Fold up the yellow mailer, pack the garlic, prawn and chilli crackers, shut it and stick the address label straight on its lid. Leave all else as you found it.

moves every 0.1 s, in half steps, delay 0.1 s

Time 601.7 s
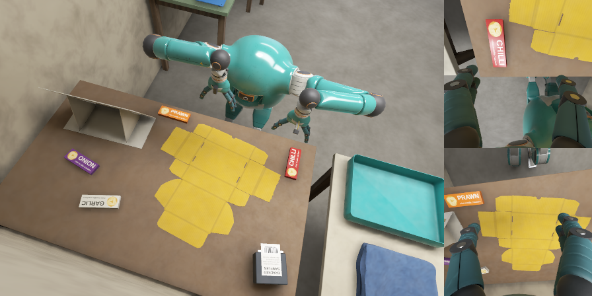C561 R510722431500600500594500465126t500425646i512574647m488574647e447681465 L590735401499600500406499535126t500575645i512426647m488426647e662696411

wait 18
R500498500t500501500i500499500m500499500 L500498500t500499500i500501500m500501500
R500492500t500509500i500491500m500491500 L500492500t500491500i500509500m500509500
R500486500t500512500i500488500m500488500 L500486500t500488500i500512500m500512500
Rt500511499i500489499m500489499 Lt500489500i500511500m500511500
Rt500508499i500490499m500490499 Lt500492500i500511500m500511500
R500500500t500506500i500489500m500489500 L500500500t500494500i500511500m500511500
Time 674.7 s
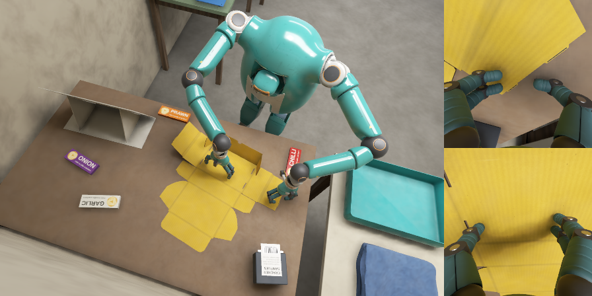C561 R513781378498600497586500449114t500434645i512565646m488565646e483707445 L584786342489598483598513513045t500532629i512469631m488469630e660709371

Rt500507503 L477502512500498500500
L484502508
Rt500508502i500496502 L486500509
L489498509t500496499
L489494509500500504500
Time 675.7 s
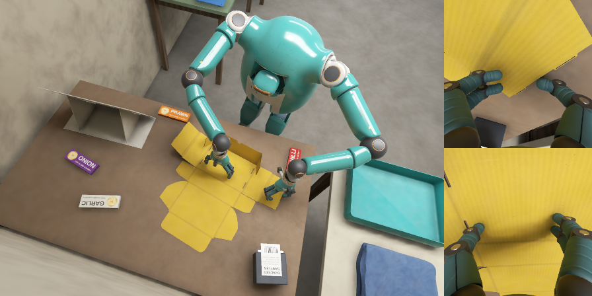C561 R513781378498600497586500449114t500433646i512564647m488565646e483707445 L581782344487597481598516513050t500537631i512469631m488469630e659709370

Lt500490496
L487500506t500489497
Rt500510501 Lt500489497
hold
Lt500488497
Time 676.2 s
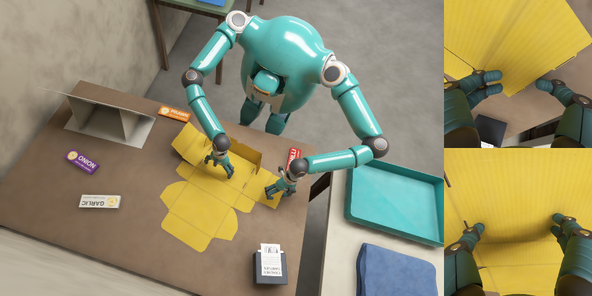C561 R513781378498600497586500449114t500433645i512565647m488565646e483707445 L581781344485597481598517512049t500535630i512469631m488469630e660708370

Rt500510502 L484500505
L483492506t500488498
L479480508t500488498
L471466514501500502500t500487497
L462458519500500500500t500487497
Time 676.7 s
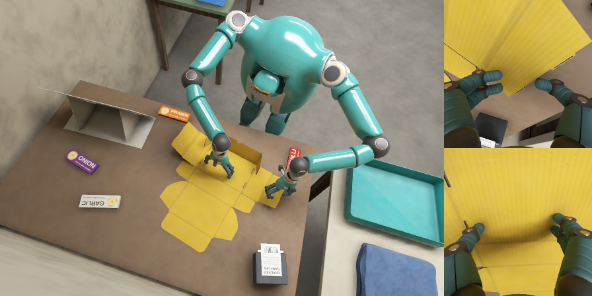C561 R513781378498600497586500449114t500433645i512565646m488565646e483707445 L580778345486597481598517512048t500534631i512469631m488469630e660707370

L456462523494498490500t500490498e452492481
L462466519488498477500t500505501
Rt500509502 L457474522485500472500t500509501
Rt500509503 L454484524483500470500t500508501
L452494526483500470500
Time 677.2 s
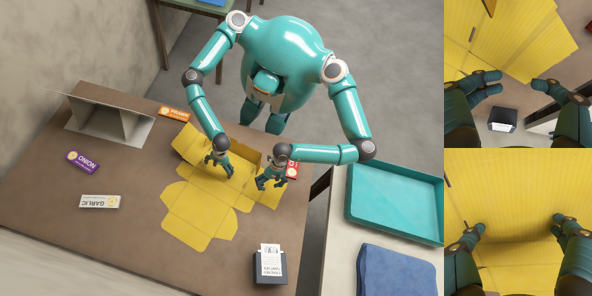C561 R513781378498600497586500449113t500435645i512565646m488565646e483707445 L569768351501596472599502511043t500529629i512469631m488469630e646706365

L452500526484500470500
L459504521485500476500
L469508515490500485500e434498501
Rt500508502 L484508508495500492500e464492499
L497502499499500498500
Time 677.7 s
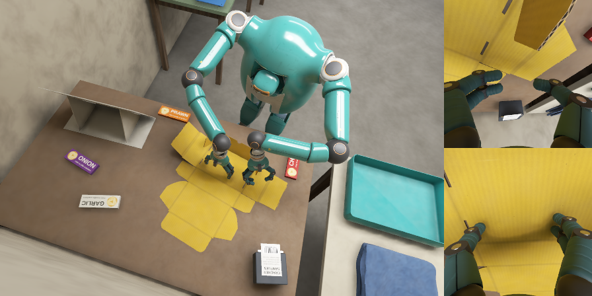C561 R513781378498600497586501449113t500435646i512565646m488565646e483707445 L560768357521589460598483512045t500532629i512469631m488469630e621708364

L518496487506500510500
L534494476512500519500
Rt500507502 L547494470516500525500
Rt500507501i500496502 L551494468518502529500
L547496470517512527500
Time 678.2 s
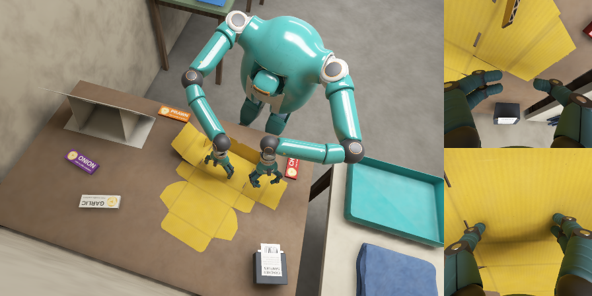C561 R513781378498600497586500449113t500434646i512565647m488565646e483707445 L568767352505595469599499511045t500532629i512469631m488469630e640704364

L540498477514526522500
L529498486510542515500
L520500494504556510500
Rt500506502 L517500497501562509500
L517500497503560508500
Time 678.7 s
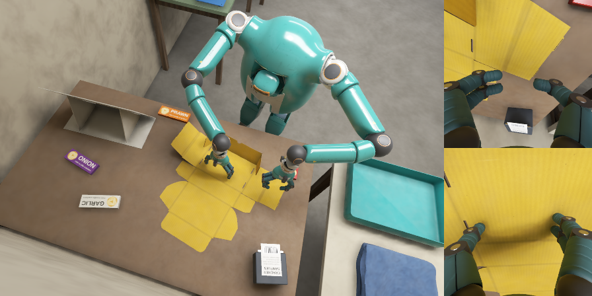C561 R513781378498600497586500449113t500434645i512565647m488565646e483707445 L575766349483597480596512476045t500532629i512469631m488469630e657699368

L514500496502548506500
Ri500497501 L510500496500534504500
R499524503 L505502497501518502500
hold
hold
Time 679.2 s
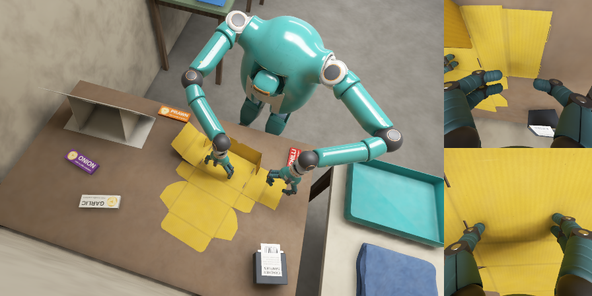C561 R513781378498600497586500449113t500434646i512564647m488565646e483707445 L578766349473596488583516446045t500532629i512469631m488469630e665695371

Ri500498500 L498502497500500500500
Rt500506501
L501508494502490499500
L505518490503470498500
L510530486505454497500
L513536483507444496500
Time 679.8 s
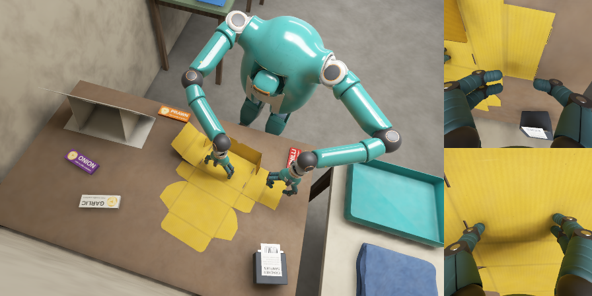C561 R513781378498600497586500449113t500434645i512564646m488565646e483707445 L579768348476596486590516459045t500532629i512469631m488469630e665696371

L513540480506440494500e481520493
Ri500498502 L513542480506440494500
L512544481505450497500
L512550485503468498500
L508550490502484499500
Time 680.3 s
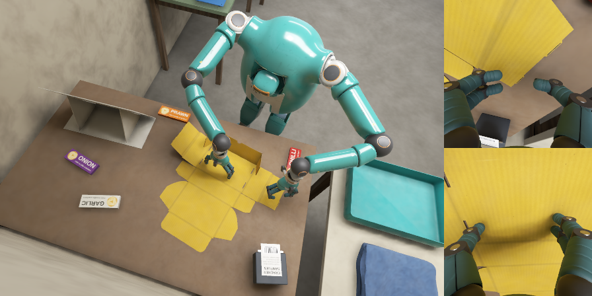C561 R513781378498600497586500449113t500434645i512565647m488565646e483707445 L583779343489598482599513509045t500532629i512469631m488469630e661703369

L504542495
L501528497
hold
Lt500501501
Rt500506502i500499501
L499506498500500500500
hold
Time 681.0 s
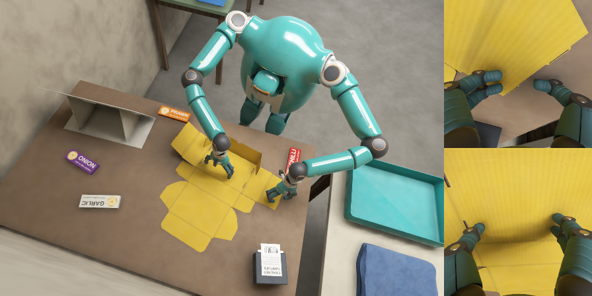C561 R513781378498600497586500449113t500434645i512564647m488565646e483707445 L584786342490598481598513513045t500532628i512469631m488469630e659707370

Lt500501502
L496506500
L487506506
Rt500505501 L479506511t500501502
L476506515t500501502
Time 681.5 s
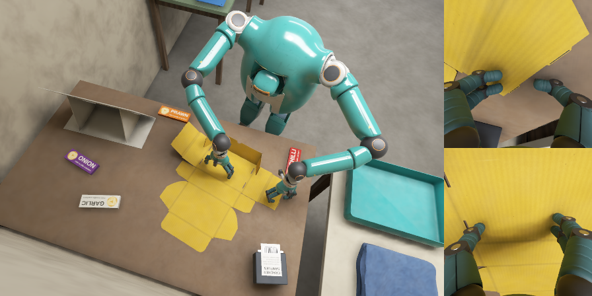C561 R513781378498600497586500449113t500434646i512564647m488565646e483707445 L583786343491598481598512513046t500532629i512469631m488469630e658708369

L481506512
Ri500499500 L486506511501500502500
L487504513502500503500t500497501
L489500512503500508500
Rt500506502i500500501 L489496512500500512500t500495500
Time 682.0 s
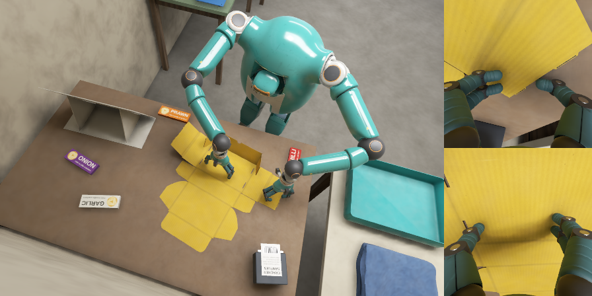C561 R513781378498600497586500449114t500433645i512564647m488565646e483707445 L580785344491598480598512513050t500536631i512469631m488469630e657708369

Ri500501501 L489492512500502514500t500494499
L490486511500502514500t500492498
L489482509t500491497
L488482510500500512500t500490496
Rt500507502i500502500 L486480511500502519500t500490496
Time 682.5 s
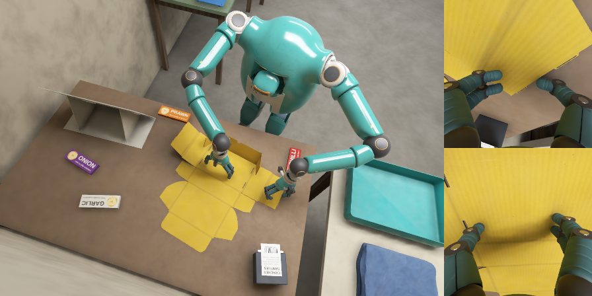C561 R513781378498600497586500450114t500433646i512564647m488565646e483707445 L580782344483596479597520511050t500537632i512469631m488469630e661706370

L486476511499504524500t500489495
L482474513498506527500t500488495
L480476513498504527500t500488496
Ri500503500 L476478515499504522500
L480484510501502513500t500491499
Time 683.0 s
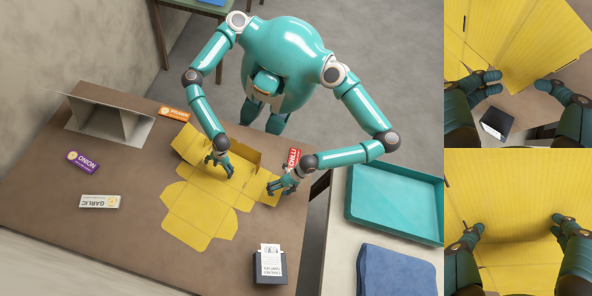C561 R513781378498600497586500450114t500433646i512564647m488565646e483707445 L579776346464591477592538507046t500533629i512469631m488469630e670702374

Rt500507501
L484502505500500504500t500493500
Ri500503500 Lt500494501
hold
Lt500495502
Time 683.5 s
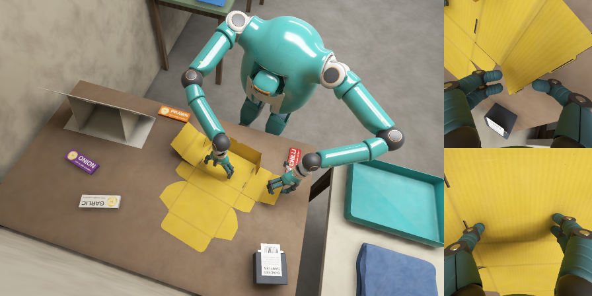C561 R513781378498600497586500449113t500434645i512564647m488565646e483707445 L579774347460589477591542507043t500530628i512469631m488469630e672700375

Ri500503500 Lt500496502
L482504505503500501500
L480502506503498493500t500496502
L475500509504496483500t500496502
L471500511505494473500t500496501
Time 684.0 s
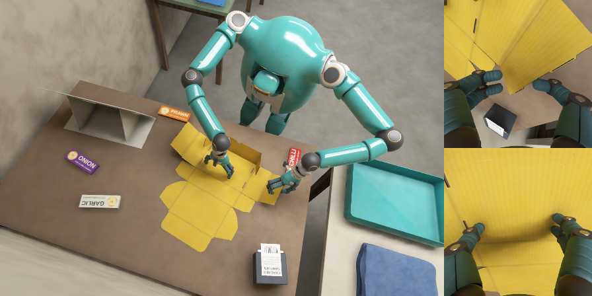C561 R513781378498600497586500449113t500434645i512564647m488565646e483707445 L578773347464590477592539508044t500531629i512469631m488469630e670701374

L471502514504494469500t500496501
Ri500504500 L469502515501494468500
L469504518494496468500t500496501e416514472
L467504519487498468500
Rt500506502 L463504521485500469500t500497501
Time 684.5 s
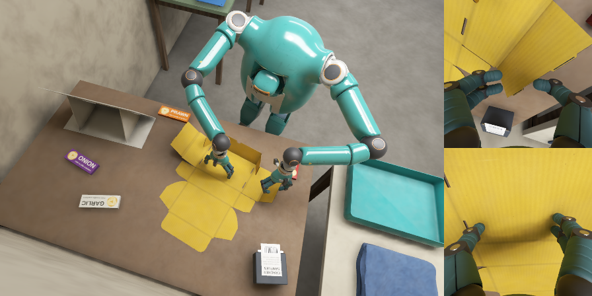C561 R513781378498600497586500449113t500434645i512565647m488565646e483707445 L575771348493597475599510512045t500532630i512469631m488469630e653704367

L463504524485500472500
L458508527487500475500
L454512529489500479500
L456514528490500485500t500497502
L463506516491498489500
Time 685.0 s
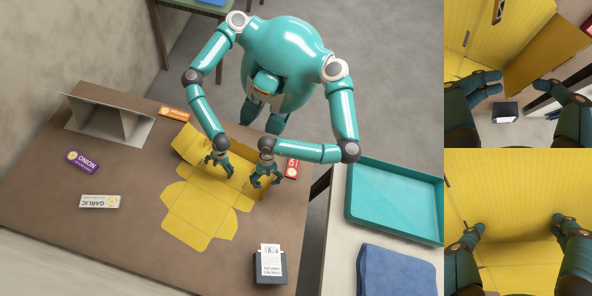C561 R512781378498600497586500449114t500434646i512565647m488565646e483707445 L566770354518591462598485512044t500530630i512469631m488469630e629707363

L476502511t500499501
Ri500502499 L490504504499500498500t500500501
L506502494501500502500
L523496483505500508500t500501500
L539496475512500519500t500501499
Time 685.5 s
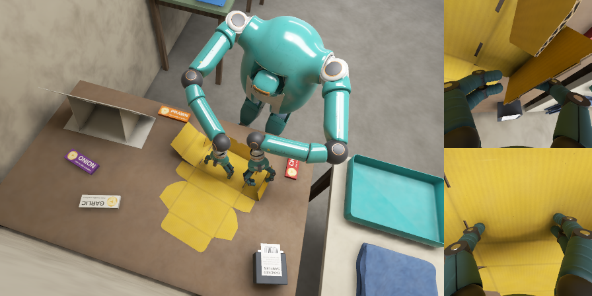C561 R513781378498600497586501449114t500434646i512566646m488565646e483707445 L562770356522588459597481513044t500531632i512469631m488469630e621709364

L547498470517500527500
L547500473518510529500
L538498478515526524500t500500499
Ri500501501 L531496485512540519500
L525492491511550514500t500500499
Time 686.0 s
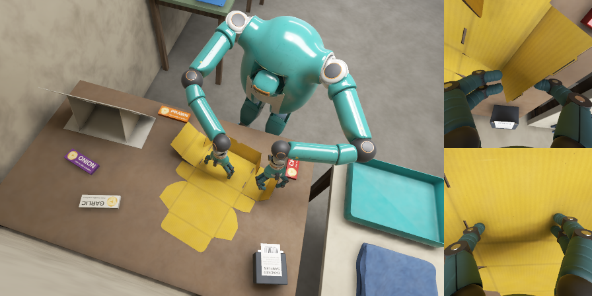C561 R513781378497600497586501449114t500434646i512566646m488565646e483707445 L573769350500595470600501503045t500532631i512469631m488469630e647704365

L522492493509556511500t500500499
L520492494506558510500
L517494494505552508500e543468515
L513496494504538507500
Rt500506501i500500501 L507498496503524505500
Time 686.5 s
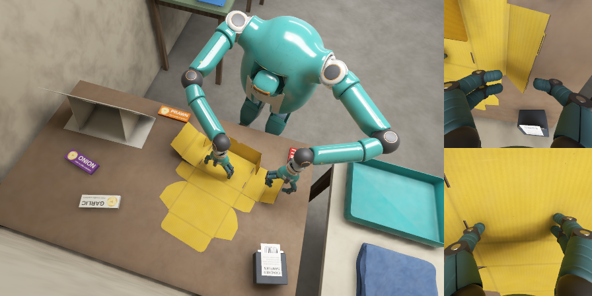C561 R513781378498600497586500449114t500434646i512565646m488565646e483707445 L578767349477596484589514456045t500532630i512469631m488469630e664696370

hold
hold
hold
hold
L501504497
L502506499
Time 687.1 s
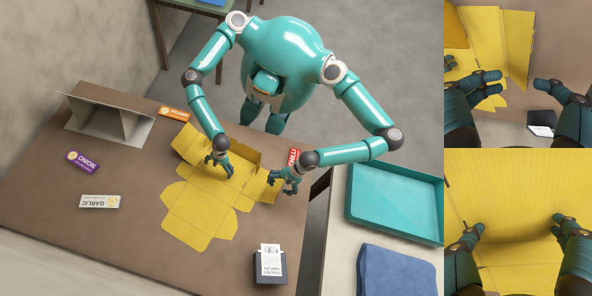C561 R513781378498600497586500449114t500434645i512565647m488565646e483707445 L579766349474596488583516447045t500532630i512469631m488469630e666694371

L502506499
hold
hold
R499502498t500510501i500493500m500492500 L491502486502496499500
R493480497t500513500i500489500m500488500 L484502475502490499500
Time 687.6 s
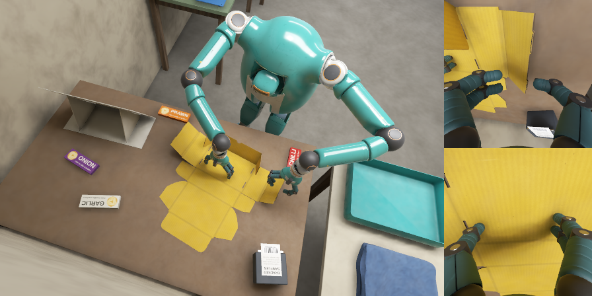C561 R513781378498600497586500449114t500434645i512565647m488564646e483707445 L579767349474596488583516447045t500532630i512469631m488469630e666694371

R482458490498506501500i500489500m500488500 L475498461502484499500
R470448486497508499500t500506500i500489500m500488500 L470496453502478499500
R457458485496510498500t500503500i500489500m500488497 L466498450502476499500
R443470481493514497500t500504500i500489497m500488493 L465500449502476499500
R439474479493516497500t500506500i500489493m500487487 L465500449502476499500
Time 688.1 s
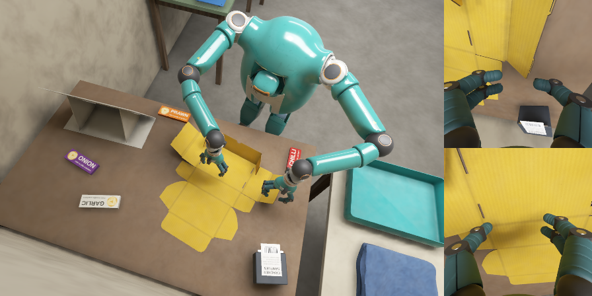C561 R505770375498600495582498443081t500448646i512548647m488544645e480702446 L572766337477596486591516463045t500532630i512469631m488469630e657698367

R436476481494516499500t500508498i500488486m500489487e485482510 L465502451502476499500
R437482486493518500500t500509494i500489486m500496493e484484512 L461508461502474499500
R434490490493522500500t500509491i500496493m500497496 L459514472503472498500
R434502497493528500500t500510488i500498496 L451520482503468498500
R433512502491532501500t500512491i500498499m500497499 L447528491502466496500
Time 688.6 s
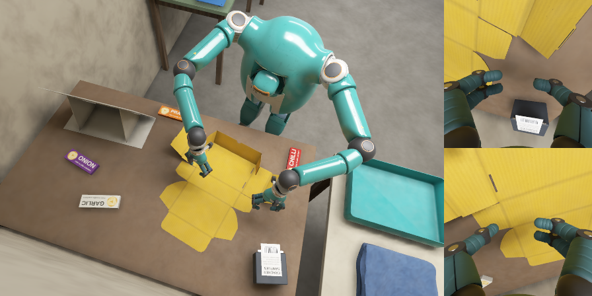C561 R487765370498599488571493429054t500461639i512532632m488532631e475698449 L561767326482597483598516487045t500532630i512469631m488469630e642702364

R432518505492536503500t500515498i500490496m500491497 L446530496502468496500
R432520508492536503500t500498501i500499500m500501500 L452534499502470496500
R437526509492534503500t500498498i500501500m500501500 L465542505501478497500
R443530510492532503500t500494497i500505501m500504501 L478548509500488500500
R458540512495524503500t500499497 L489550509500494500500e483520506
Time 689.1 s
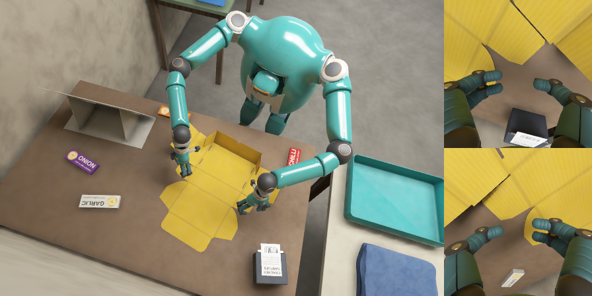C561 R469770372491598482544488411043t500469632i512529630m488529630e470701455 L549776326490598481598512513045t500532630i512469631m488469630e625708364

R474548514498514501500 L498548508
R488554515500506500500 L499540506
R496552512t500500499e500520504 L499534503
R500544507 L499520503
R501534502m500501500
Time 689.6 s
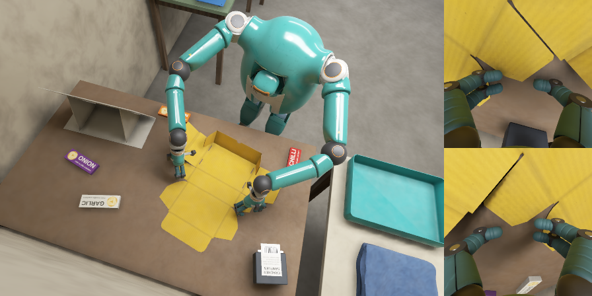C561 R464782375488598482536487408046t500468630i512531630m488530630e469707458 L548786328491598481598512515045t500532629i512469631m488469630e622713365

R501520502 Lt500501501
hold
R500510500
Rt500499502 Lt500502502
R502508499t500498503
Lt500503503
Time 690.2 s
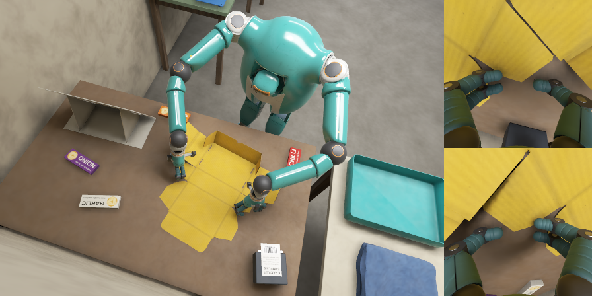C561 R464785376488598482536488407045t500469628i512531630m488531630e470709458 L548786328491598481598512515045t500531628i512469631m488469630e621713365

R503508498t500498503
R510508494t500498503 L490510506
R517508489t500498503 L481510512501502502500t500503503
R524508485499498498500t500498503 L478510514t500502503
R521508484t500498503 L480510513
R520508487 L481510512t500500503
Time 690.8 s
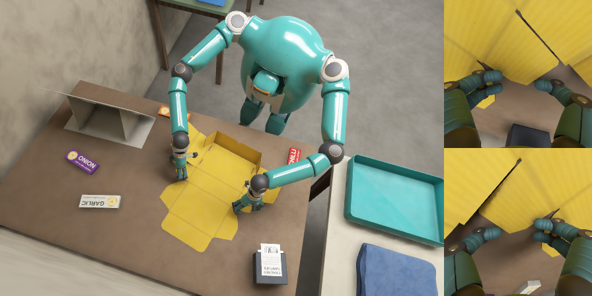C561 R466784374488598483536488408048t500466630i512531630m488531630e471709456 L545786329492598481598511514048t500534629i512469631m488469630e619713366

R518506491496498498500t500502502 L484508512
R517504494493498497500t500504502 L487504513500502507500t500496502
R517498494491498494500t500506501 L487500513500502512500
R517494494487498491500t500507501 L489496512501502516500t500494501
R517490494486500492500t500508499 L489492512501502516500t500492500
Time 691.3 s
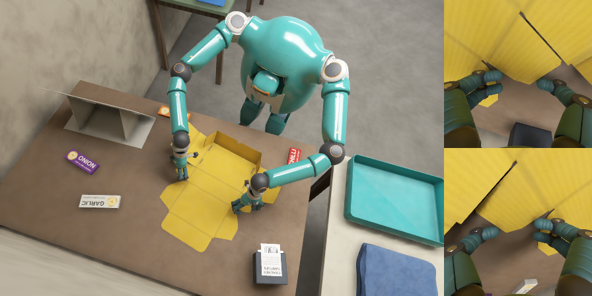C561 R466783373489597480538485409052t500462632i512531630m488531630e471708457 L544785329488597480598514512051t500538632i512469631m488469630e620713365

R517486494487500494500t500510498 L489488512500500514500t500491499
R517482494489498493500t500511497 L487484513500500514500t500490498
R516478492482496490500t500512496 L486478511498502520500t500488497
R519476493476496489500t500514495 L484476512498504527500t500487495
R523476492473496487500t500514494 L484476515498504530500t500486494
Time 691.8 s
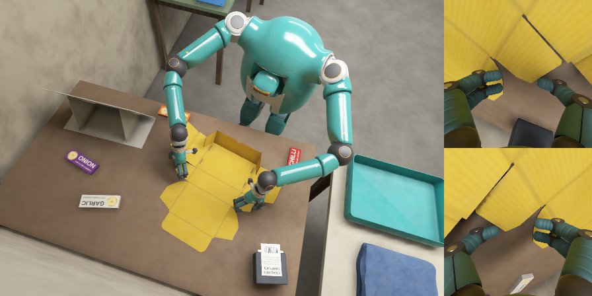C561 R467779373494594467539472412052t500462633i512531630m488531630e465708464 L544781330475594478596527510052t500539633i512469631m488469630e628713365

R527478490474496486500t500514494 L480476517498504530500t500485493
R527482487482498490500t500514495 L477478517499504522500t500487495
R507482496491500496500t500504498 L493484504t500502500
Rt500496501 L495490503499500503500t500506502
R500500500t500492502 Lt500506502
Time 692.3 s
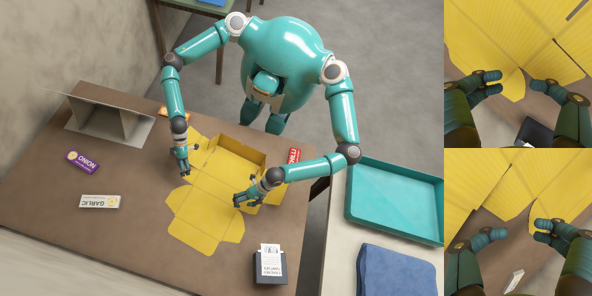C561 R471773371501588453539456419038t500476627i512531630m488531630e460708471 L541775332459589478590543507041t500527628i512469631m488469630e636713365

R502502499t500493502
hold
Rt500498501 Lt500501500
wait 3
L500500500
L501500502
hold
